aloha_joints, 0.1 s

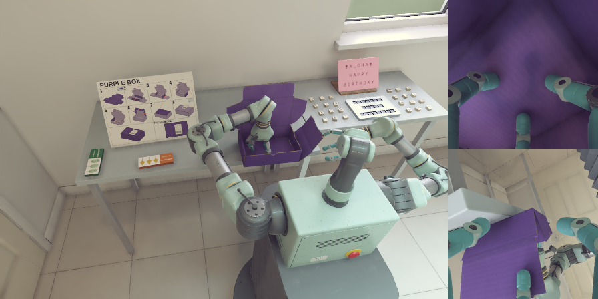R joints 28 62 -16 122 -89 79 79, 401 -195 863, 15 86 -49, -55 49 68, 84, tips 0 -50 147, 44 25 147, -43 25 147. L joints 90 23 -82 100 -129 119 112, 485 64 818, 1 -2 -100, 24 97 -2, 58, tips 0 36 147, 34 -19 146, -32 -18 146. Torso joints 186. Base. Camera -359 353 1724, 69 -10 -72, -16 -99 -2
[1.573, 0.400, -1.432, 1.738, -2.259, 2.075, 1.963, 0.41, 0.000, 0.036, 0.147, 0.034, -0.019, 0.146, -0.032, -0.018, 0.146, 0.496, 1.085, -0.276, 2.131, -1.548, 1.384, 1.382, 0.59, 0.000, -0.050, 0.147, 0.044, 0.025, 0.147, -0.043, 0.025, 0.147, 0.186, 0.000, 0.000, 0.000]

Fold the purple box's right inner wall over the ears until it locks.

[1.551, 0.408, -1.431, 1.748, -2.269, 2.055, 1.970, 0.45, 0.000, 0.040, 0.148, 0.037, -0.023, 0.149, -0.031, -0.018, 0.146, 0.726, 0.949, -0.447, 2.015, -1.626, 1.491, 1.100, 0.60, 0.000, -0.050, 0.147, 0.043, 0.025, 0.147, -0.044, 0.026, 0.147, 0.186, 0.000, 0.000, 0.000]
